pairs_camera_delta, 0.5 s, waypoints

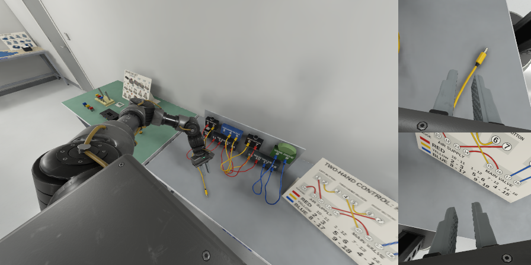R 590 295 365, 5 50 87, 98 12 -13, 20. L 41 225 749, 27 90 33, -84 39 -38, 20. Base. Head 39 46. Camera 810, 0 -70 -72

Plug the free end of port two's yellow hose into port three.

R: position x=+0 y=+0 z=+0 | L: position x=-3 y=+76 z=+1 rotation rx=+0.1 ry=+14.7 rz=+15.2 | base forward=+0 left=+0 turn_left=+0.0 | head pan=-0.1 tilt=+0.0
